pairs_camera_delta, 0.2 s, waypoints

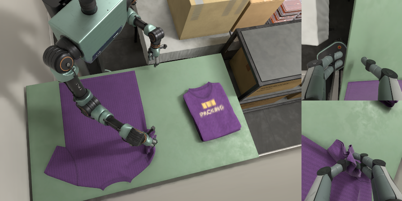R 4 225 1290, 34 21 92, 70 60 -39, 1, tips 0 -9 144, 12 9 145, -12 9 145. L 18 -259 1491, -6 51 86, 36 81 -46, 45, tips 0 32 145, 12 -30 147, -12 -30 147. Base. Camera 1364, 8 -33 -94

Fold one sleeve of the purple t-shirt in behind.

R: position x=+13 y=-5 z=+3 grip=-1 thumb thumb_x=+0 thumb_y=+2 thumb_z=-1 index index_x=+0 index_y=-2 index_z=-1 middle middle_x=+0 middle_y=-3 middle_z=-1 | L: position x=+0 y=+0 z=+0 grip=-1 thumb thumb_x=+0 thumb_y=-1 thumb_z=+0 index index_x=+0 index_y=+0 index_z=+0 middle middle_x=+0 middle_y=+0 middle_z=+0 | base forward=-5 left=-7 turn_left=-0.4
